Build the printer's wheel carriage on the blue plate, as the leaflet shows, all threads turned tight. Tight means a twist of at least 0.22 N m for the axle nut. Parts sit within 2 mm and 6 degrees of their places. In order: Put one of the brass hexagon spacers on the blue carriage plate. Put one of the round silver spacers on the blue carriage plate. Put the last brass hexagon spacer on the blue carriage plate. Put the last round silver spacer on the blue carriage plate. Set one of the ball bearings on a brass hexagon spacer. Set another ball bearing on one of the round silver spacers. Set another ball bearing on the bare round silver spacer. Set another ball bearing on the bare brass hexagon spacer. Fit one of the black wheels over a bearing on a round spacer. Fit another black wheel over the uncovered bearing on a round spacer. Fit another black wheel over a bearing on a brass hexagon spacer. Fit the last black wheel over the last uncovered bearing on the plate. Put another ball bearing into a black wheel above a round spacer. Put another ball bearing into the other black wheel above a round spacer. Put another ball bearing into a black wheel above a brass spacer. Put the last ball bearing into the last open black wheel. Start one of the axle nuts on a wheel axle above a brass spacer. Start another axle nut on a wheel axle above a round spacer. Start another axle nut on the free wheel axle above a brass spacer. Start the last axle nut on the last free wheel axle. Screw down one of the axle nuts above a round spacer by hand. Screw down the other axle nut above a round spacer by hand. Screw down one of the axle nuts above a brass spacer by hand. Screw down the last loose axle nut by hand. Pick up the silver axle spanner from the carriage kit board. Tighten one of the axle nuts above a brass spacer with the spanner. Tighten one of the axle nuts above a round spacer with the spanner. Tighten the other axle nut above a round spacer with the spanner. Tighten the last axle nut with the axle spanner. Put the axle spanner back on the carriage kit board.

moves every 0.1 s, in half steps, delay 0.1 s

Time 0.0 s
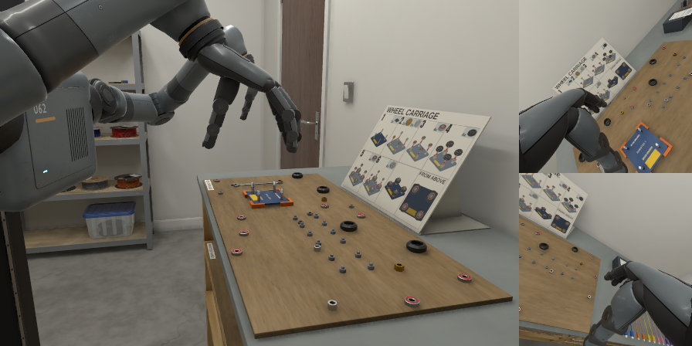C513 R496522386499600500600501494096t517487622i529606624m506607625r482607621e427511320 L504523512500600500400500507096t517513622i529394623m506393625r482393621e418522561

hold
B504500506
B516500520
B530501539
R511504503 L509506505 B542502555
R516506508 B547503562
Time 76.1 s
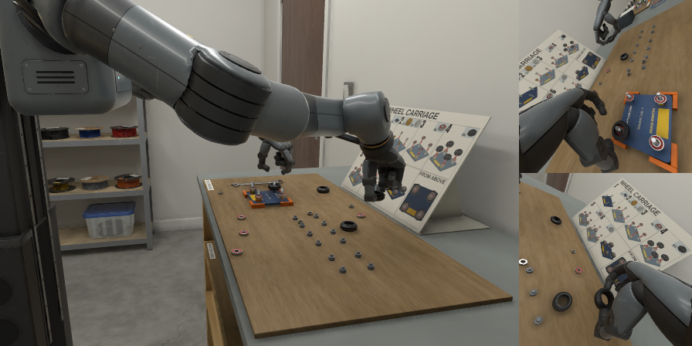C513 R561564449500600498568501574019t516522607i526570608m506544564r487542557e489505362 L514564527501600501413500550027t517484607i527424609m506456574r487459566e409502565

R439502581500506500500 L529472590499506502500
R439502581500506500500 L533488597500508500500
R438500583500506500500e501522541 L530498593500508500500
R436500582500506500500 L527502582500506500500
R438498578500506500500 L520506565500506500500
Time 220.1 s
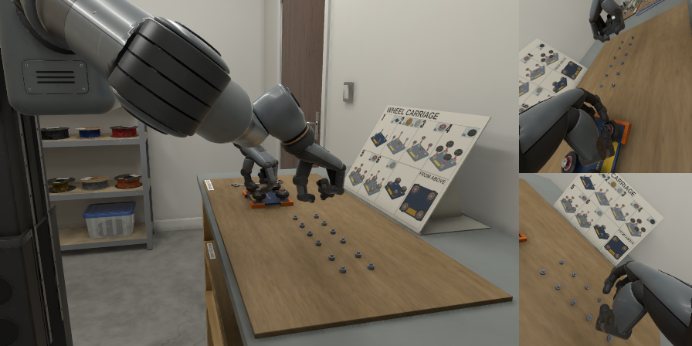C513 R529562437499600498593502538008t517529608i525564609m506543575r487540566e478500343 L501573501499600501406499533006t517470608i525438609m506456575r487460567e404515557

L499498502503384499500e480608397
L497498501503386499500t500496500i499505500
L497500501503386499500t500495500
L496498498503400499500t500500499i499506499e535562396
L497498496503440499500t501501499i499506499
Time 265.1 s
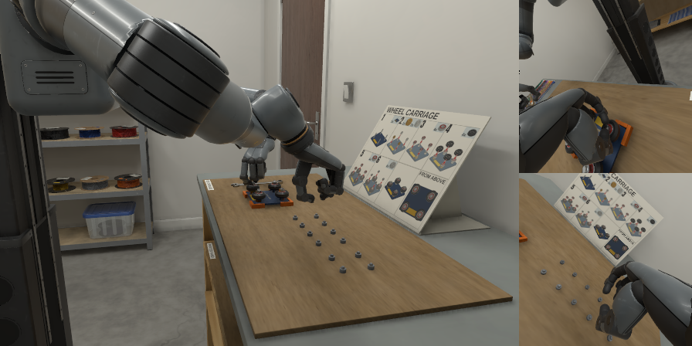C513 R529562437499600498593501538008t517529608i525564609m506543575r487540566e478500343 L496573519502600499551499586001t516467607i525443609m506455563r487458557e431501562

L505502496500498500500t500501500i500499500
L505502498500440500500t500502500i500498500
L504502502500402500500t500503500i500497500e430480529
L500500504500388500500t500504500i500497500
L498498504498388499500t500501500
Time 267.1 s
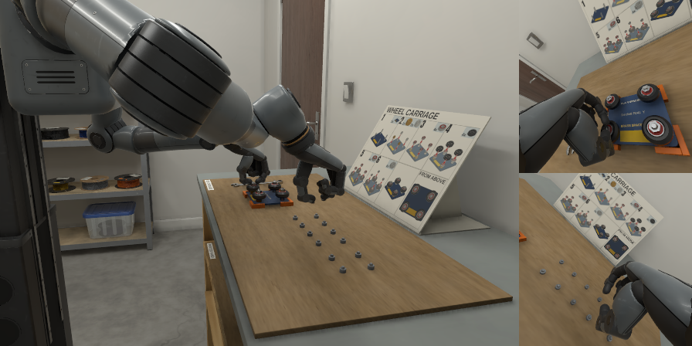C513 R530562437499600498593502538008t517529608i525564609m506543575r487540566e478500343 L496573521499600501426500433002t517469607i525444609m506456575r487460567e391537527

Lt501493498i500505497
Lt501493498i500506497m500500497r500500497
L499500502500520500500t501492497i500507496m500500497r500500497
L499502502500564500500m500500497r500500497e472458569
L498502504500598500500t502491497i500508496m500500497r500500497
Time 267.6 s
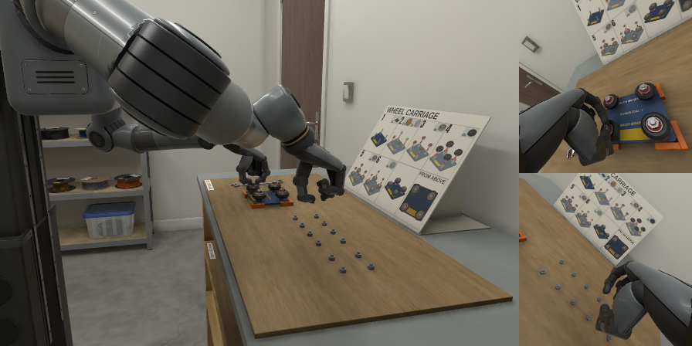C513 R530562436499600499593502538008t517529608i525564609m506543575r487540566e478500343 L496573520499600501419500442001t516468607i525444609m506456570r487460562e390537528

L501502503500612500500t502490496i499509495m500500497r500500497
L502502501500612500500m500500497
L503502499498608499500m500500497r500499498
L503502499498604499500
L504502502500598500500
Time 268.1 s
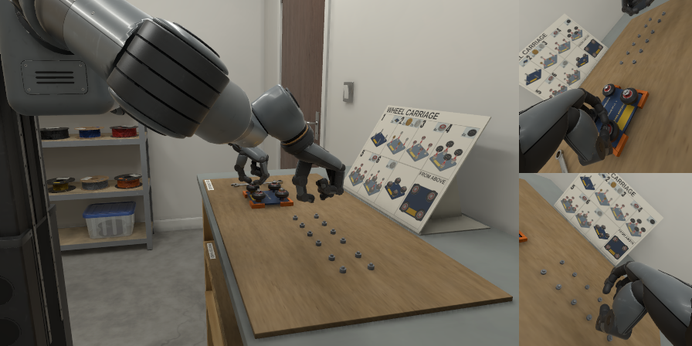C513 R529562437499600498593501538008t517529608i525564609m506543575r487540566e478500343 L496573520501600502411500545000t516467607i525444609m506456565r487459558e394506562

L504502505500592500500t503490496m500499498r500499499
L505502503500592500500e575464517
L506502501499596502500
L505502498497600501500r500499499
L505502498497606501500
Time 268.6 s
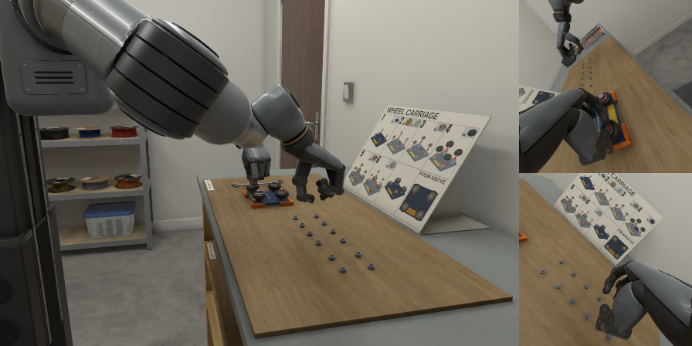C513 R529562437499600499593501538008t517529608i525564609m506543575r487540566e478500343 L497573520502600501477499597001t517467607i525443609m506455563r487458557e413497567

L505502496500610500500
L505502496500610500500
L506502494499612502500
L504502493499612502500
L503502495500612500500
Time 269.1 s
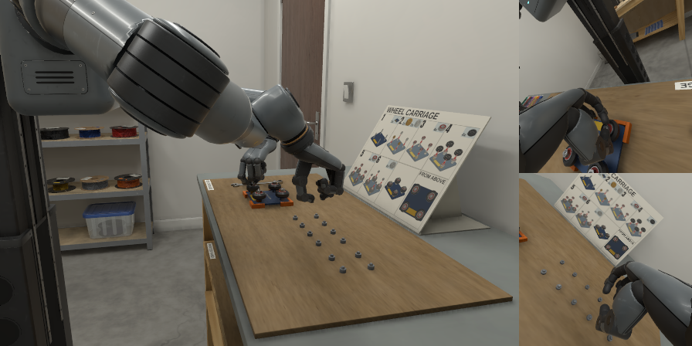C513 R529562437499600498593501538008t517529608i525564609m506543575r487540566e478500343 L496573519501600499563500578001t517467607i525443609m506455563r486457556e431502561

L501502494500612500500e570488471
L503502495502582501500e555476482
L503502495502540501500
hold
hold
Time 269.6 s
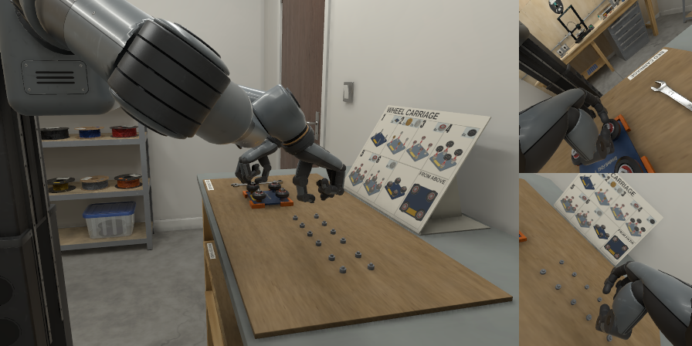C513 R529562437499600498593501538008t517529608i525564609m506543575r487540566e478500343 L496573519501600499598500521002t518467607i525442610m506455563r486457556e445500556

Lt500494497i499508496
L502502496t500498499i500502499
Lt500501500i500499500
L504500497500494500500t500502500i500498500
L504500497500456500500t500503500i500498500
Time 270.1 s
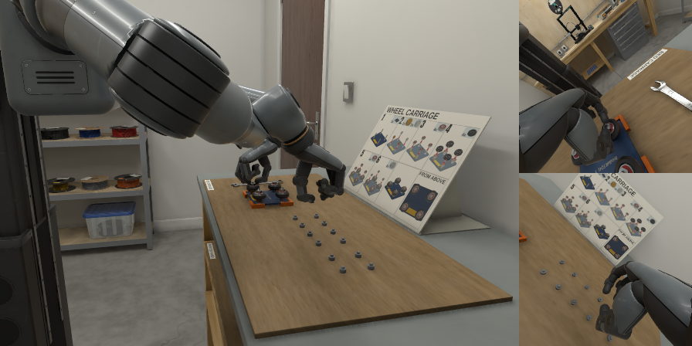C513 R529562437499600498593502538008t517529608i525564609m506543575r487540566e478500343 L496573518501600499597500522003t518467607i525441610m506455563r486457556e445500556

L504502500500412500500t500503500i500497500
L504502502500392500500t500505500i501494500m500501502r500501502
L503500504498388499500t500503500i501495499m500500506r500501505e430486538
L501498503498388499500i500497499m500500506r500501505
L501494503498396499500m500500506r500501505
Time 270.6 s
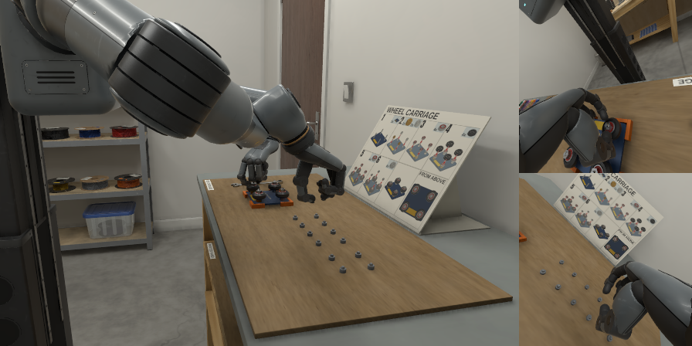C513 R530562437499600498593502538008t517529608i525564609m506543575r487540566e478500343 L497573519501600500540499591010t518472607i526435609m506456568r487458561e430498563

L501476503498434499500t499500500m500500505r500501505
L502460508500472500500m500501505r500501505
L506464528500486500500
L506478548502480501500m500500502
L506496562502472501500i500501500
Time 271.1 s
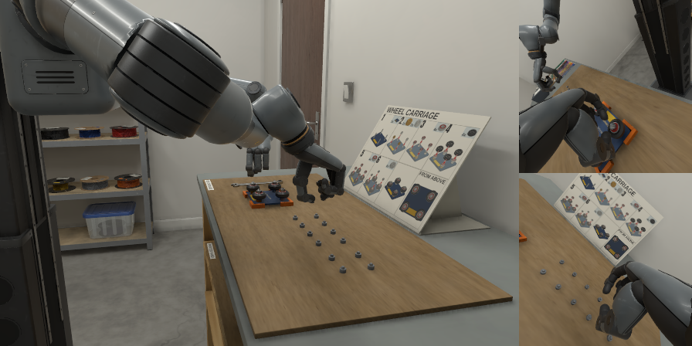C513 R530562437499600499593502538008t517529608i525564609m506543575r487540566e478500343 L498566523502600501507499600010t517472607i526435609m506457574r487460566e422493567

L504508565502468501500
L503516563502464501500
L506518562504462502500e483482507
L507522560504464500500
L506524562504464500500
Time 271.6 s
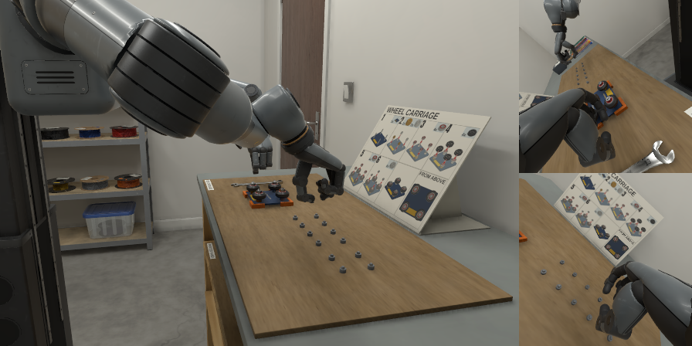C513 R529562437499600498593502538008t517529608i525564609m506543575r487540566e478500343 L499570542499600503472497596010t517472607i526436609m506456575r487460567e415487570

L502526560504464500500
L504528556504466500500
L504528540504470500500
L502526522503474499500
L501516507503484499500
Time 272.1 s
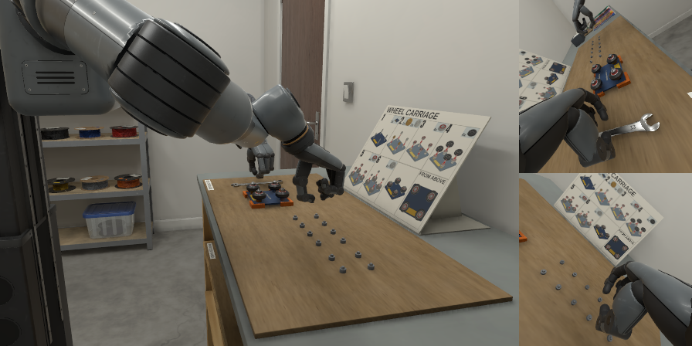C513 R529562437499600498593502538008t517529608i525564609m506543575r487540566e478500343 L500577554498600506447494584010t517472607i526436609m506456575r487460567e412488570

hold
hold
hold
L500510496500506500500
L499520493500508500500
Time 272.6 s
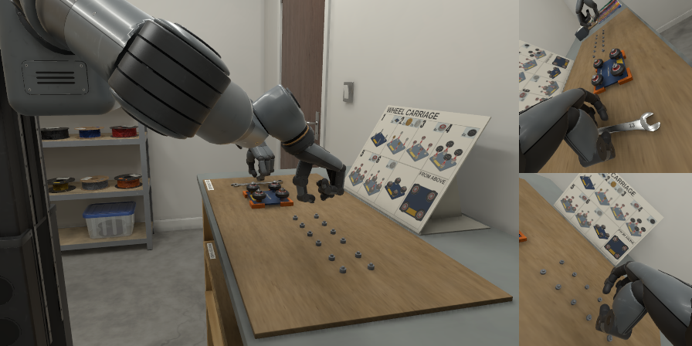C513 R529562437499600498593501538008t517529608i525564609m506543575r487540566e478500343 L500579554498600507444493583010t517472607i526436609m506456575r487460567e412488570

L501522494500506500500
L501516498t500498500i500503500
L500512500t500496500i499505500
Lt500496500
L498504499t500497500i499505500
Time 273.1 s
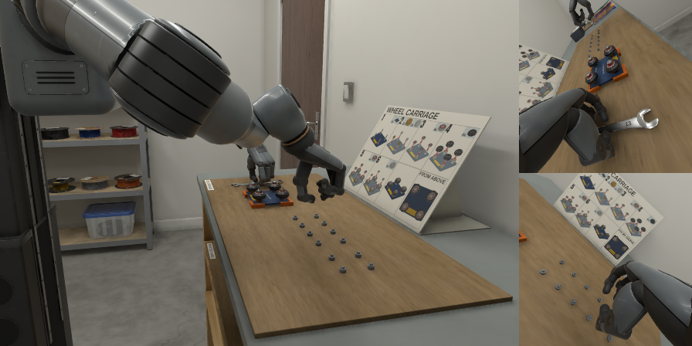C513 R530562437499600498593502538008t517529608i525564609m506543575r487540566e478500343 L500583554498600507446493584006t517470607i525439609m506456575r487460567e413491569

Lt500498500i499505500
Lt500503500
hold
L499502502t501499499i500501499
Lt501495499i500502498m500500497r500500498
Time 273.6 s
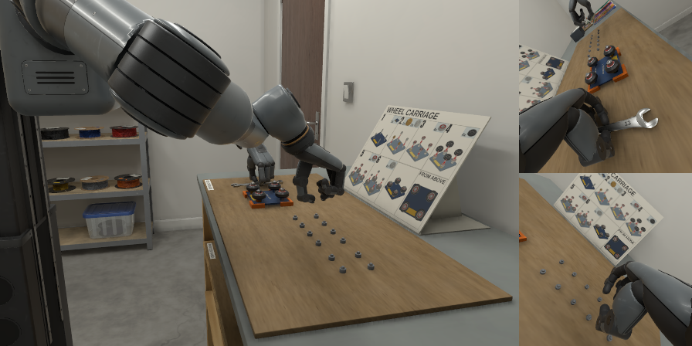C513 R529562437499600499593502538008t517529608i525564609m506543575r487540566e478500343 L500583553498600507446493584004t517470607i525444609m506456575r487460567e413492569

Lr500500497
Li500503499m500500497
L500500500m500500497r500500497
L500494500m500500497r500500497
L500490500500498500500i500504498m500500497
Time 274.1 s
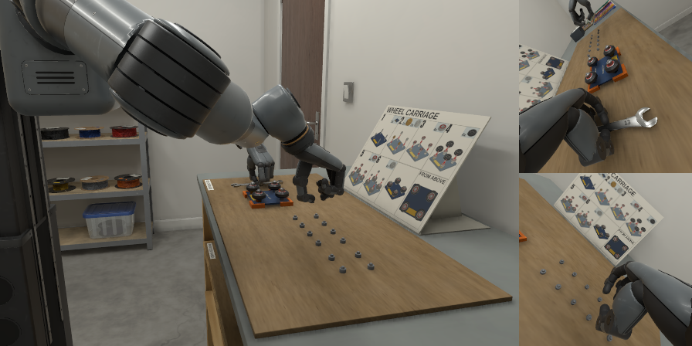C513 R529562437499600498593502538008t517529608i525564609m506543575r487540566e478500343 L500583553498600507446493584002t517468607i525444609m506456571r487460563e413492569

L500484500500488500500t501496499r500499498
L500480500500476500500
L499480497500468500500
L497482496500466500500
L496484495500466500500t501495498i500505498m500500498r500500499
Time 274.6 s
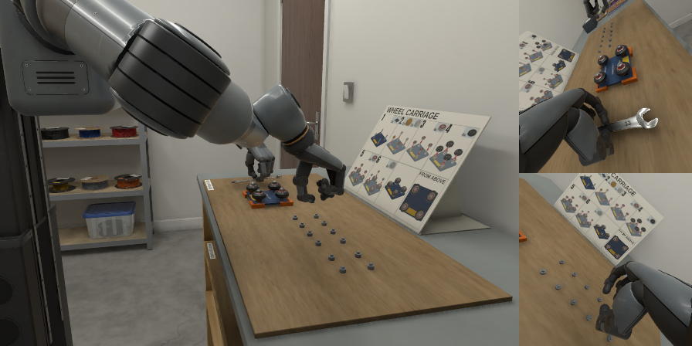C513 R529562437499600498593502538008t517529608i525564609m506543575r487540566e478500343 L500579553496600506432493573001t517468608i525445608m506456568r487459560e410487570

L496484495500466500500
L493486492500464500500m500500498r500499498
L493486492500462500500
L492486489498462499500i500503499m500500501r500500501
L490488488498462499500
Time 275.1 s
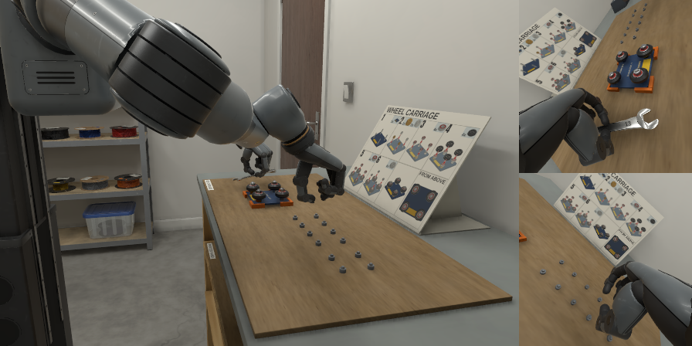C513 R530562437499600498593502538008t517529608i525564609m506543575r487540566e478500343 L498574551494600504410493543001t517468608i525445609m506456566r487458559e404479571

L490488488500462500500
L492488489500460500500
L490490488500460500500
L491492486500462500500
L490492488501462498500
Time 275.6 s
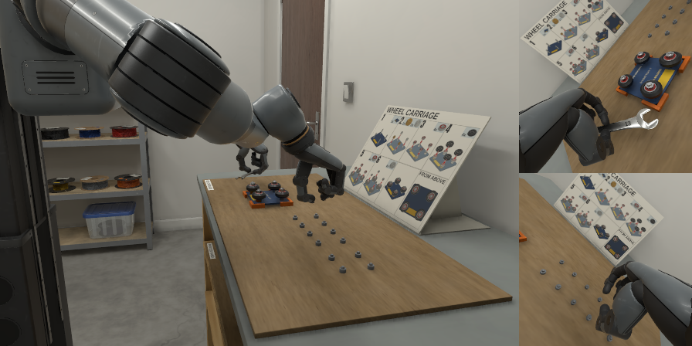C513 R530562437499600498593502538008t517529608i525564609m506543575r487540566e478500343 L496572548493600502401493512001t517468608i525445609m506456567r487458560e398481570

L490492488501462498500
L490492488500462500500e481526492
L490492488500464500500
L490494488500466500500
L492498489500466500500
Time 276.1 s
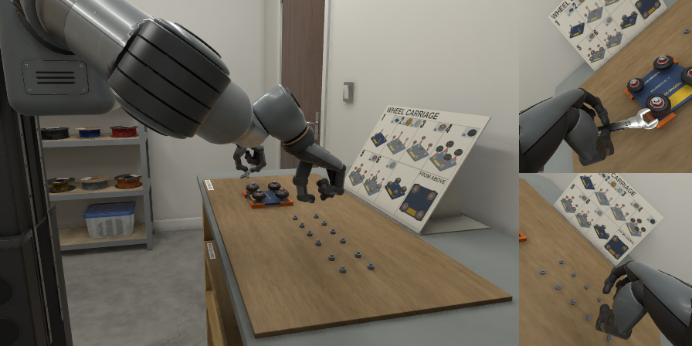C513 R529562437499600498593502538008t517529608i525564609m506543575r487540566e478500343 L493570545493600500403494478001t517468608i525445609m506456567r487458560e392488568

L495506493500468500500
L497512496500472500500
L498510499500482500500
hold
L500500500
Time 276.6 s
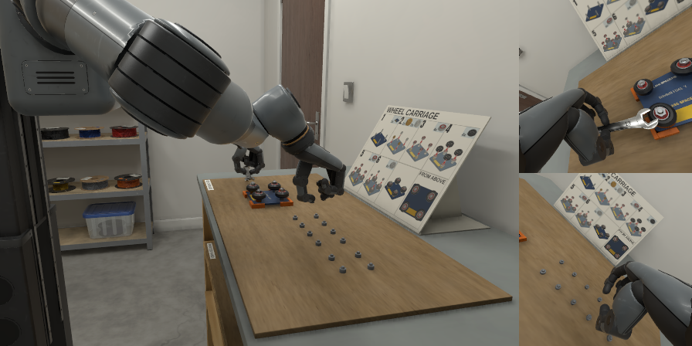C513 R530562437499600498593502538008t517529608i525564609m506543575r487540566e478500343 L492571544494600498411494455001t517468608i525445609m506456567r487458560e390498564

hold
L500500500499500502500
L499506497498496508500
L499512497499492515500
L501510494498492512500
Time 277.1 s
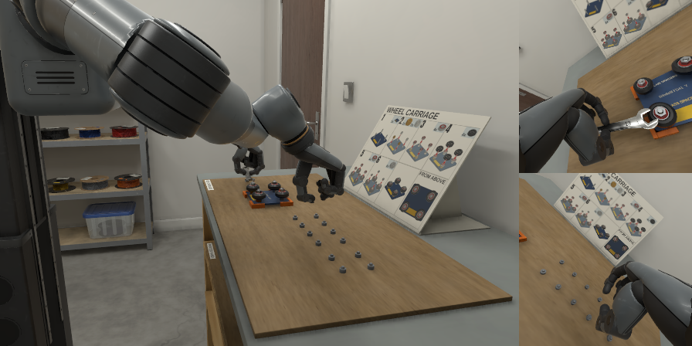C513 R529562437499600498593501538008t517529608i525564609m506543575r487540566e478500343 L492573543488599497413488453001t517468608i525445609m506456567r487458560e393500564

L503502490
L502500488
L502498488
L503498486
L505498487
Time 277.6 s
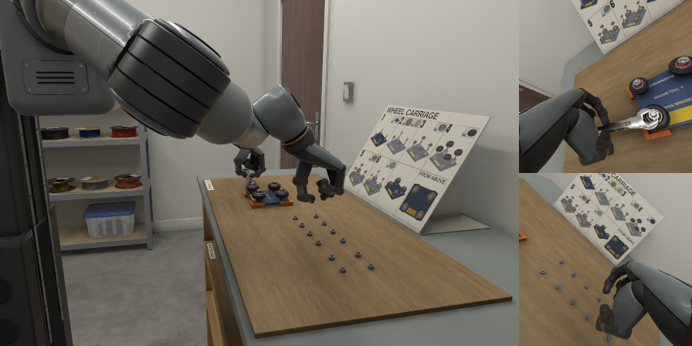C513 R529562437499600498593502538008t517529608i525564609m506543575r487540566e478500343 L492573541486599496414486451001t517468608i525445609m506456567r487458560e395502564

L505500491
L504500493500502500500
L509500496500512500500
L517498498500524500500
L521498500500528500500
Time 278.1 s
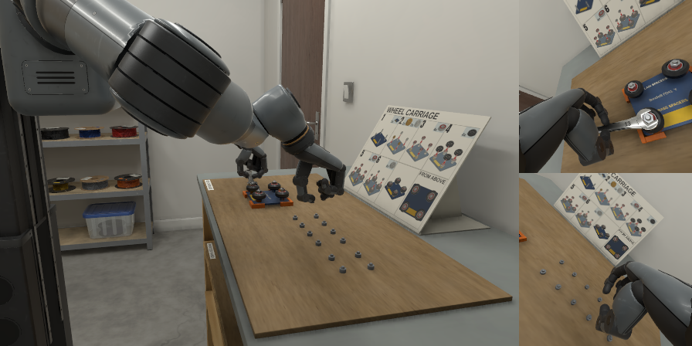C513 R529562437499600498593502538008t517529608i525564609m506543575r487540566e478500343 L494573539486599497411486457001t517468608i525445609m506456567r487458560e396503564

L522500498500528500500
L524498497501530498500
L523498494501530498500
L523498494500530500500
L524498493498528499500
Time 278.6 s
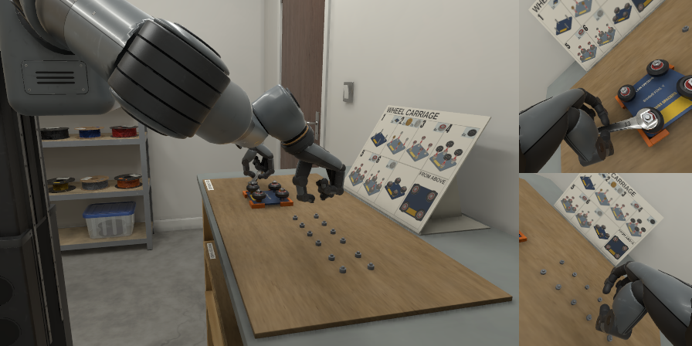C513 R529562437499600498593501538008t517529608i525564609m506543575r487540566e478500343 L500573539486599502402486485002t516469608i525446609m506456567r487458560e401499566

L520498492498520499500
L514498494500512500500t502493496i500503498r500500499
L509498496500506500500t503492496i500504498m500500499r500500498
Lm500500498r500499498
Lr500499498
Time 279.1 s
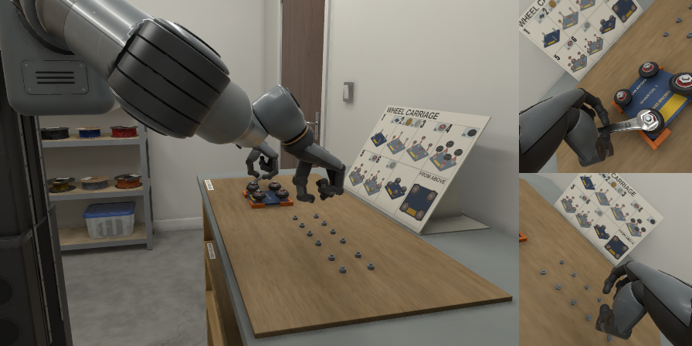C513 R529562437499600498593501538008t517529608i525564609m506543575r487540566e478500343 L503573538486599503401486497002t516469608i525446609m506456567r487458559e404498566

Lt503491496m500499498
Lm500499498r500500499
L506498497500502500500r500500499
L506498497500506500500
L506498497500506500500
L509498496500506500500
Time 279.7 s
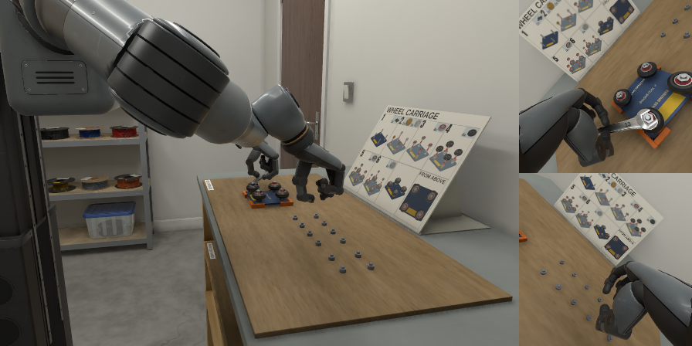C513 R529562437499600498593501538008t517529608i525564609m506543575r487540566e478500343 L503573538486599504401486500002t516469608i525446609m506455564r486458557e404498567

hold
hold
L500496500498492499500
L492496502498484499500e490494502
L492498502500488500500
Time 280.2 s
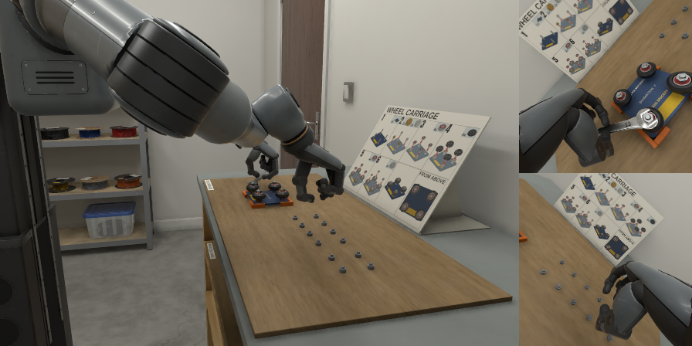C513 R529562437499600498593501538008t517529608i525564609m506543575r487540566e478500343 L503573538486599503401486498002t516469608i525446609m506455564r486458557e404498567

L496500503502494501500
L498500504t502494497i500502499
L501500507m500501502r500500501
L501498512r500501502
L501498512
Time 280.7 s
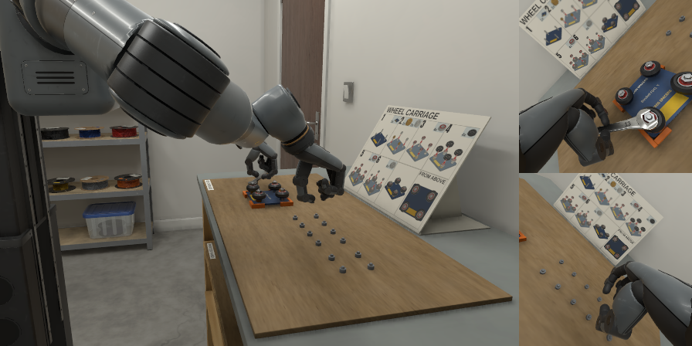C513 R529562437499600498593501537008t517529608i525564609m506543575r487540566e478500342 L502573539486599503401486494001t517468608i525445609m506456565r486458557e403497567

L501500514m500500502r500501502
L501500516
L501498519
L501496519
L503484511
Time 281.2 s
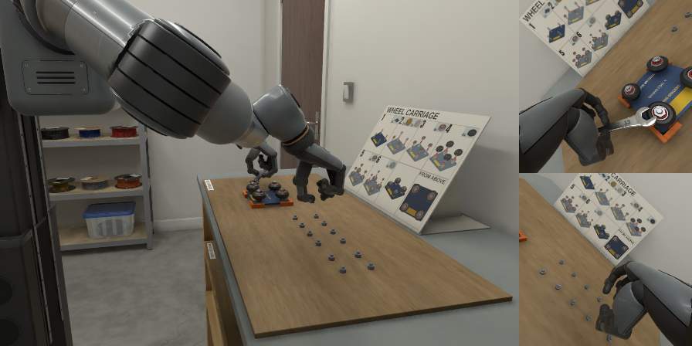C513 R529562437499600498593502538008t517529608i525564609m506543575r487540566e478500343 L502573543486599503401486494001t517468608i525444610m506456567r487459560e403495568

L511470501500502500500
L535470494500510500500
L560480493500520500500
L574494492500528500500
L579504492500534500500
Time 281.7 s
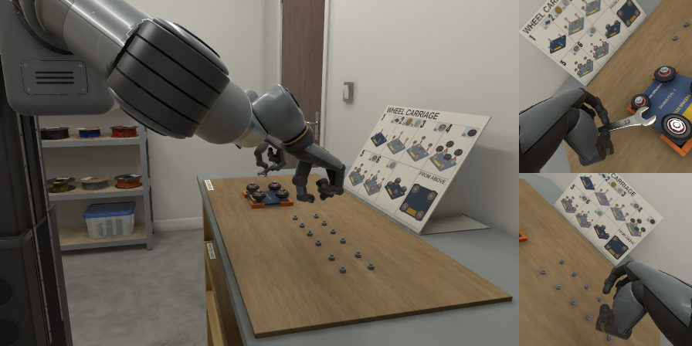C513 R529562437499600498593501538008t517529608i525564609m506543575r487540566e478500343 L513568543486599505401486507001t517468608i525444610m506456567r487459560e412495568

L575508490500536500500t502495498i500504498r500500501
L567510493501536498500
L544514494499530497500
L520518497499524497500
L507514499501514498500
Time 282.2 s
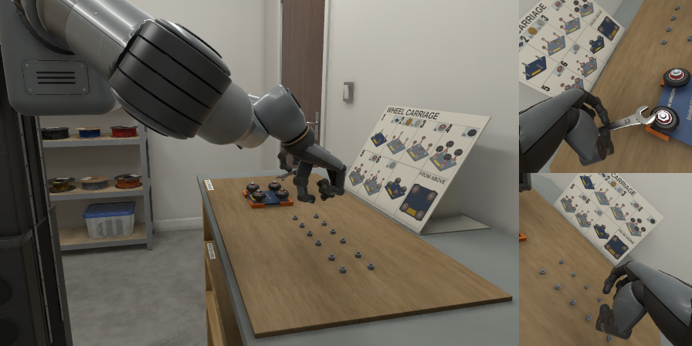C513 R530562437499600498593502538008t517529608i525564609m506543575r487540566e478500343 L528571542488599508407486534001t517468608i525444610m506456567r487459560e425499564

hold
hold
hold
L496500500492504494500
L493502501485508490500
L490504502482508486500
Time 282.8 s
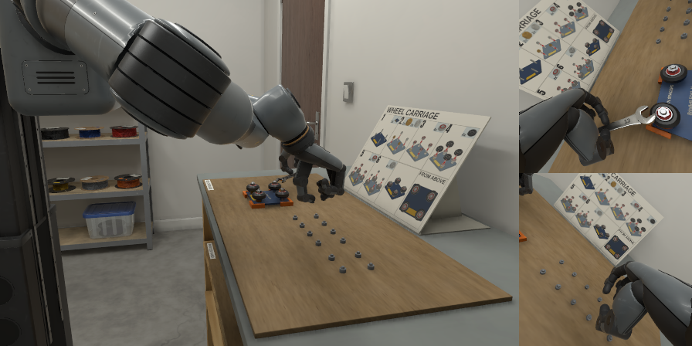C513 R530562437499600499593502538008t517529608i525564609m506543575r487540566e478500343 L528572542491599507409489539001t517468608i525444610m506456567r487459560e426500564

L491504500482508486500
L493502496489506492500
L496500491
L493500487
L493500487
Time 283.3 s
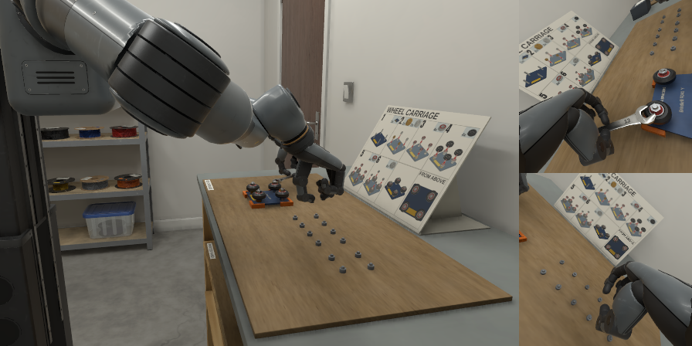C513 R529562437499600498593502538008t517529608i525564609m506543575r487540566e478500343 L527573541500600496411502545001t517468608i525444610m506456567r487459560e421500565

L492498489t501496498i499505497
L492500489
L493500492
L498498492500502500500
L505498491500512500500
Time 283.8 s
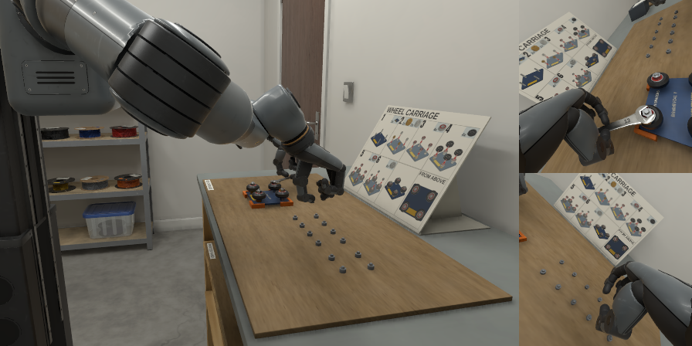C513 R529562437499600498593502538008t517529608i525564609m506543575r487540566e478500343 L525573538500600496411501545001t517468608i525444610m506456567r487459560e420500565

L510500485500522500500
L511500483500526500500
L512498481500528500500
L511498479500528500500
L512498477500528500500
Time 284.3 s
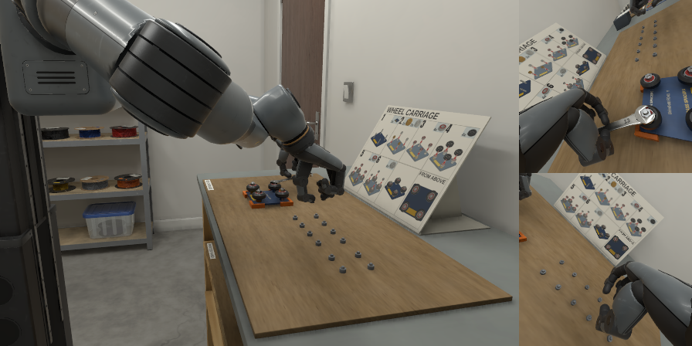C513 R530562437499600498593502538008t517529608i525564609m506543575r487540566e478500343 L527573535499600496420501561002t517468607i525445610m506456567r487459560e425501564

L510498476500530500500
L510496476498528499500
L509496480498520499500
L506498485500512500500
L503498490500506500500
